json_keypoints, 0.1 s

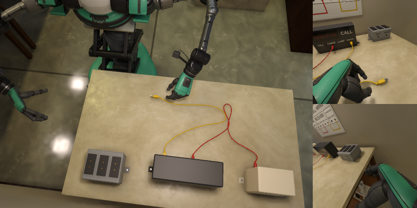R 599 -144 118, -25 77 -59, 97 20 -15, 96, tips 15 -12 123, 21 106 124, 4 106 125, -13 107 122, -28 104 102. L 459 372 58, 0 -52 -86, -100 0 0, 12, tips 15 -28 124, 15 -66 125, 6 -43 74, -10 -40 66, -22 -39 59. Base. Camera 890 370 1027, -36 -5 -93, -12 99 0
{"right": {"points": [629.2, -236.3, 189.5, 542.9, -155.9, 127.3, 655.2, -132.9, 109.5], "thumb": [15.0, -12.0, 123.1], "index": [21.1, 105.6, 124.2], "middle": [4.0, 106.3, 125.3], "ring": [-12.5, 106.7, 121.6], "little": [-28.1, 104.4, 102.2]}, "left": {"points": [459.5, 433.7, 160.4, 443.5, 371.5, 57.8, 475.2, 371.6, 57.7], "thumb": [14.8, -28.0, 124.3], "index": [15.4, -66.2, 125.4], "middle": [6.5, -43.2, 74.5], "ring": [-10.1, -40.1, 65.7], "little": [-21.6, -38.8, 59.3]}, "base": [0.0, 0.0, 0.000]}

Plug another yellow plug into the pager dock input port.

{"right": {"points": [629.4, -236.4, 189.5, 543.1, -156.0, 127.3, 655.4, -133.0, 109.5], "thumb": [14.9, -12.0, 123.1]}, "left": {"points": [459.6, 432.8, 155.6, 443.5, 371.8, 52.2, 475.7, 371.6, 52.3], "thumb": [15.5, -27.5, 124.2], "index": [15.4, -66.3, 125.4], "middle": [6.4, -43.3, 73.8], "ring": [-10.1, -40.3, 65.4], "little": [-21.0, -38.9, 58.7]}, "base": [0.0, -0.1, 0.000]}
